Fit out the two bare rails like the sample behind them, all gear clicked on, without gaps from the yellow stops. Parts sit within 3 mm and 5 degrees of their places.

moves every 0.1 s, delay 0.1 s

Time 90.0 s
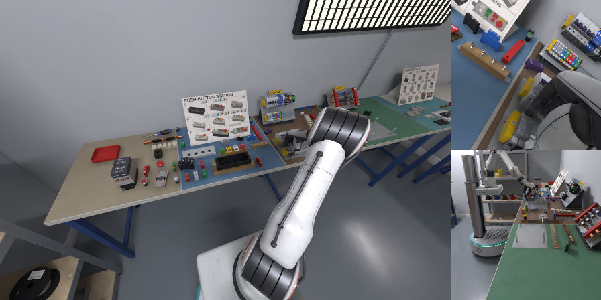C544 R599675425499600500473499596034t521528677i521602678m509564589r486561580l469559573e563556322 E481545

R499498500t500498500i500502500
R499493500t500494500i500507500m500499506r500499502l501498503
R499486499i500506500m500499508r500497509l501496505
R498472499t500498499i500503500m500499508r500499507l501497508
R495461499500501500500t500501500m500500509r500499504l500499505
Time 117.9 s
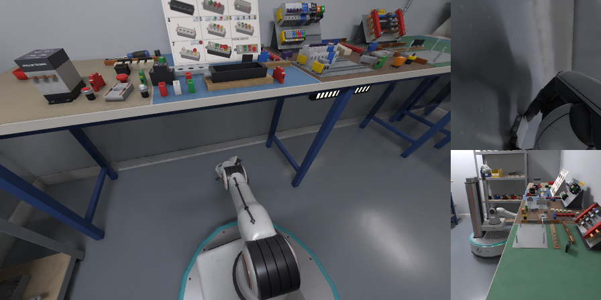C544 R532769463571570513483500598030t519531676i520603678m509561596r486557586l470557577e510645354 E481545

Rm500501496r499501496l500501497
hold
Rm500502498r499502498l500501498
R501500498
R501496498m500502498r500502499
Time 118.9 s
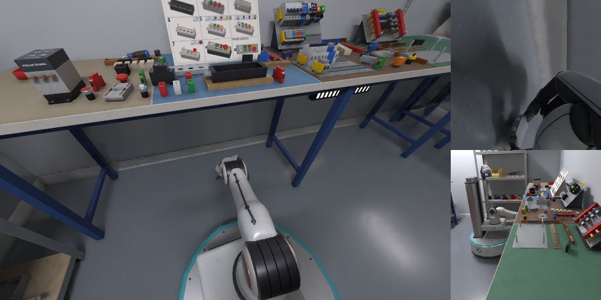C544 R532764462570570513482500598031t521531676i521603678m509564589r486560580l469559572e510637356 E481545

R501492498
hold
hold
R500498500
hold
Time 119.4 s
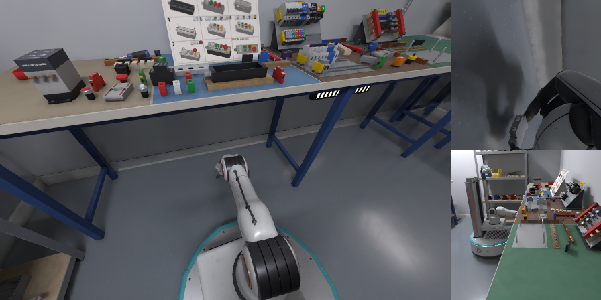C544 R532761461570570512483500598031t521531676i521603678m509564589r486560580l469559572e510632357 E481545

R500496499500500501500
R500485493499500505500
R502472485499502510500
R512469474498509513500
R525476465498515513500
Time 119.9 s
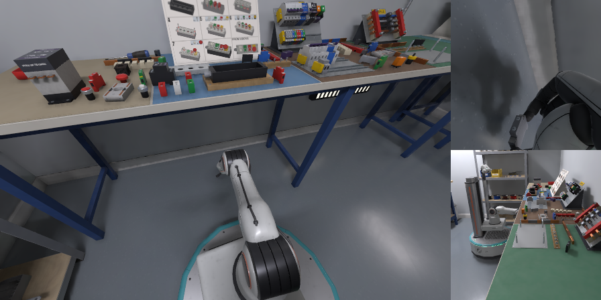C544 R532755458565575512483499599031t521531676i521603678m509564589r486560580l469559572e511620358 E481545

R535486462499520512500t500511498
R541492459499524510500
R542494458499526509500
R541492458500525508500
R541490458502524507500
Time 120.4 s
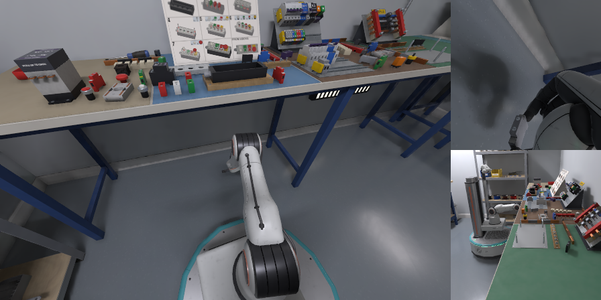C544 R549748436547588491520499598031t520531676i521603678m509564589r486560580l469559572e520600357 E481545

R540488457502523507500
R540486456503522507500
R539485457503522507500
R538484455504522507500
R536482455505520506500
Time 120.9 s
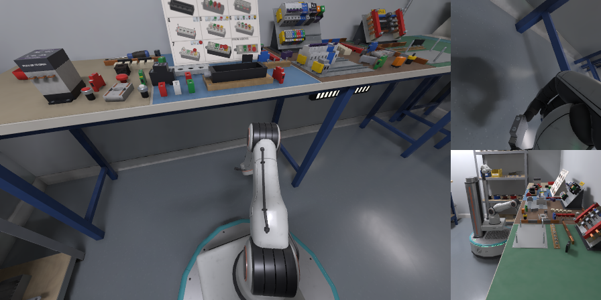C544 R569742413527594481559500581031t520531676i521603678m509564589r486560580l469559572e533585353 E481545

R536479455505519505500
R536475457504519505500
R535470460504518504500
R532467463504516503500
R530463466504514502500
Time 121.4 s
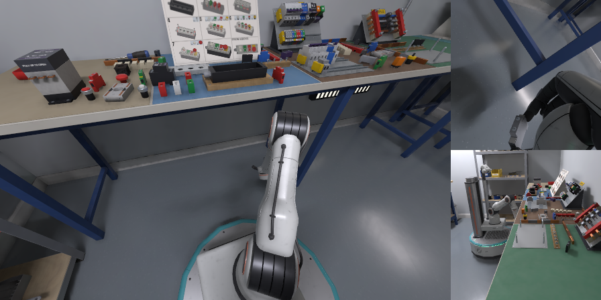C544 R587730390510598485583500555031t520531676i521603678m509564589r486560580l469559572e546569341 E481545

R530459468504513502500
R529457472503512501500
R528454474502511501500
R525452477502509501500
R523451479502508501500
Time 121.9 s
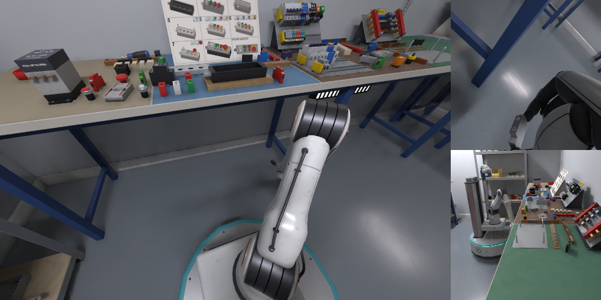C544 R602707374503600492594500534031t520531676i521603678m509564589r486560580l469559572e551550321 E481545

R523449481502508500500
R522449484501507500500
R521448485501506500500
R521447486501505501500
R520447486500505501500t500511498
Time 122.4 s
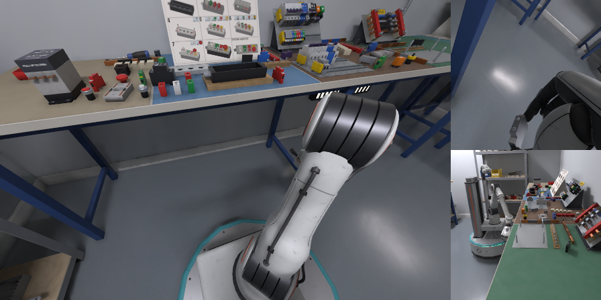C544 R615680364501600497598500520031t520531676i521603678m509564589r486560580l469559572e545537299 E481545

R520448487500505500500
R519451487501505500500
R517454488501505500500
R514462490501504500500
R511472493500503500500
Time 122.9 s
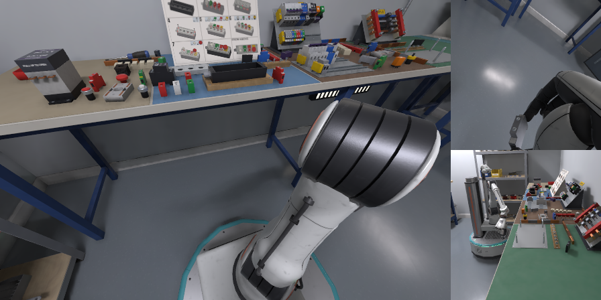C544 R625652357500600500599500511031t520531676i521603678m509564589r486560580l469559572e537531282 E481545

R506485496
hold
R500500500
hold
hold
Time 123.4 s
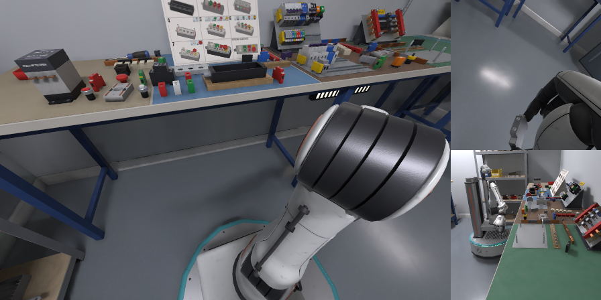C544 R628645355500600500600500508031t520531676i521603678m509564589r486560580l469559572e535531280 E481545

R499497500
R499493500e499494499
R500488500e500487500
R500483500e501482501
R500480500e500480500
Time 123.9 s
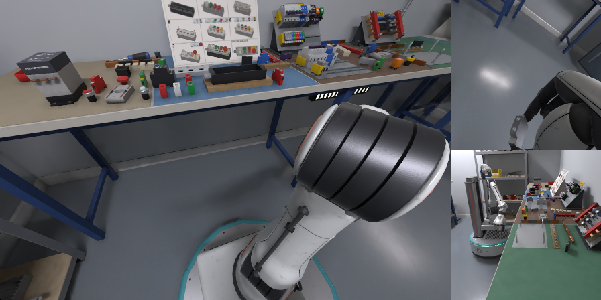C544 R628645355500600500600500508031t520531676i521603678m509564589r486560580l469559572e535531280 E481545

R500475500e499479498
R500474500e498479497
R500477500e499480499
R500479500e500480500
R499480500e500480500
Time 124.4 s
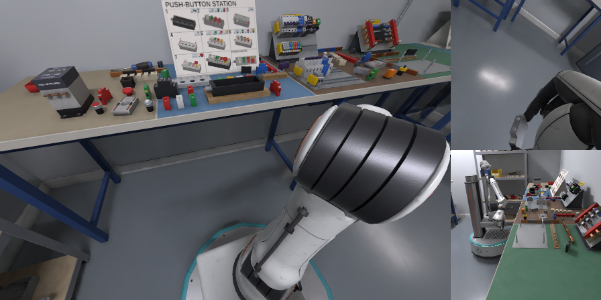C544 R628643355500600500600500508031t520531676i521603678m509564589r486560580l469559572e534531279 E481545

R499481499e500480500
R500480499e500479500
R500478500e500479500
R500479500e500480500
R500479500e500480499
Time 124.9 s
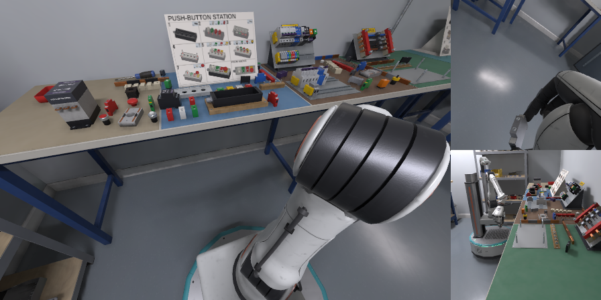C544 R628643355500600500600500508031t520531676i521603678m509564589r486560580l469559572e534531279 E481545

R499480500e500480500
R499479500e500480500
R500480500e500479500
R500480500e500480500
R500479500e500480499
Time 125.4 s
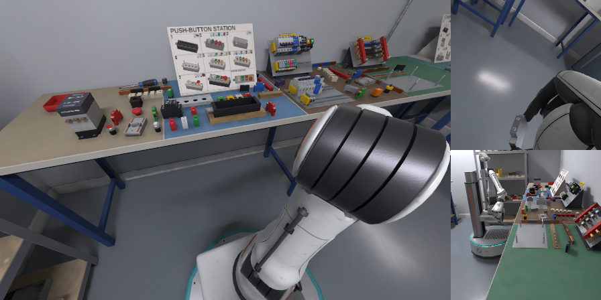C544 R628643355500600500600500508031t520531676i521603678m509564589r486560580l469559572e534531279 E481545

R500480500e500480500
R499482499e500480500
R499480499e500480500
R500479500e500479500
R500478500e500479500
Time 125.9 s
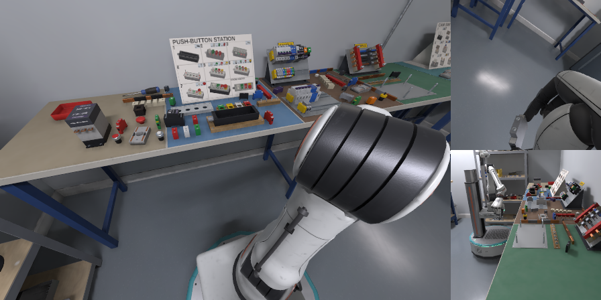C544 R628643355500600500600500508031t520531676i521603678m509564589r486560580l469559572e534531279 E481545

R500478500e500479500
R499480500e500480500
R499484500e501480501
R500488500e502483502
R500493500e501490501
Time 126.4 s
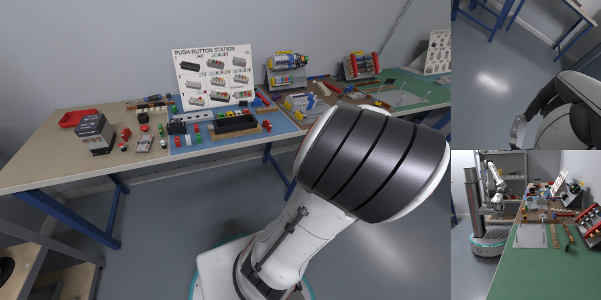C544 R628644355500600500600500508031t520531676i521603678m509564589r486560580l469559572e534531279 E481545

Re500496500
hold
hold
R499498500
R499495500e499497499
R500491500e499492499
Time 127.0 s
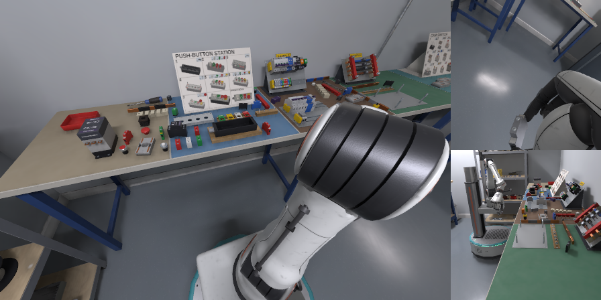C544 R628645355500600500600500508031t520531676i521603678m509564589r486560580l469559572e535531280 E481545

R500486500e500487500
R500482500e500482500
R499478500e499480499
R499475499e498479498
R500475499e498479498
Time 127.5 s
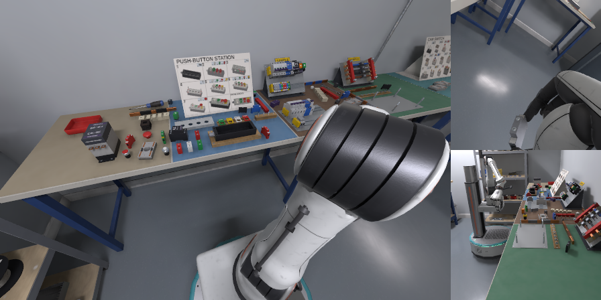C544 R628644355500600500600500508031t520531676i521603678m509564589r486560580l469559572e535531279 E481545

R500477500e500479499
R500480500e500480500
R500480500e500480500
R499479500e500480499
R499479500e500480500
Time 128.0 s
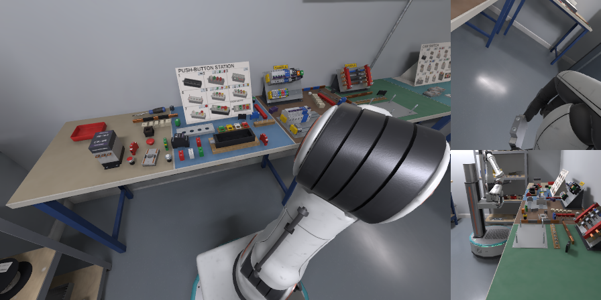C544 R628643355500600500600500508031t520531676i521603678m509564589r486560580l469559572e534531279 E481545

R500479500e500480499
R500480499e500480500
R499480499e500479500
R499480500e500479500
R500478500e500479500
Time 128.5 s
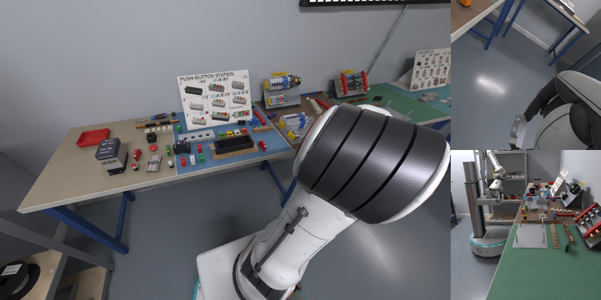C544 R628643355500600500600500508031t520531676i521603678m509564589r486560580l469559572e534531279 E481545

R500478500e500480499
R499479500e500480500
R499479500e500479500
R500480500e500479500
R500479500e500480500
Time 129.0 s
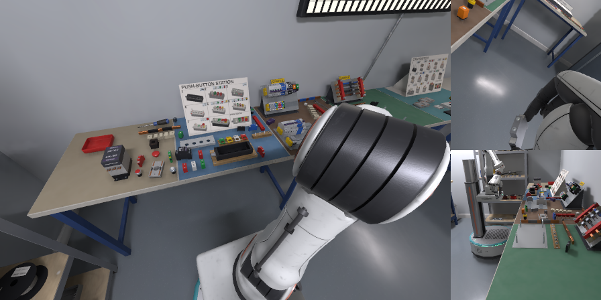C544 R628643355500600500600500508031t520531676i521603678m509564589r486560580l469559572e534531279 E481545

R499480499e500480500
R499479499e500479499
R500480500e500480500
R500480500e500480500
R499481500e500480500
